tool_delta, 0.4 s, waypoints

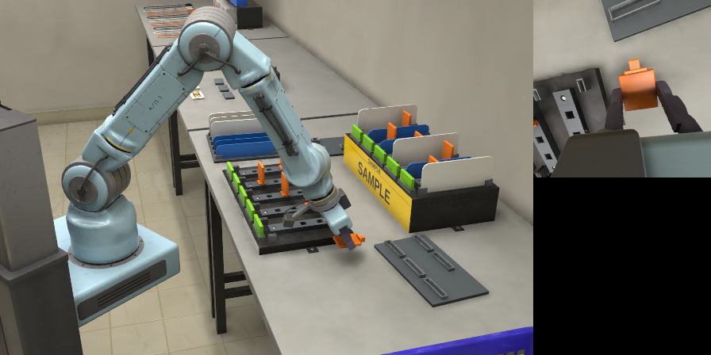R 159 715 1235, 43 90 11, 23 0 -97, 43. Base. Camera 765, 0 42 91, 100 1 0

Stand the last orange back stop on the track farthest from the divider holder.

R482465472500443499491 B500500500
